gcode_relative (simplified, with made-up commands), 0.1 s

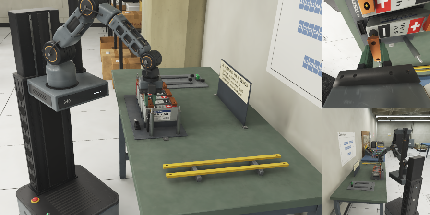R 534 152 141, 0 0 -100, 55 83 -1, 21. Base. Camera 1500 -772 739, -63 65 -42, 70 71 4

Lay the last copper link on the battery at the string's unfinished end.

G91 G1 X-0.7 Y-0.1 Z-2.6 A0.0 B0.0 C0.2 S0.0
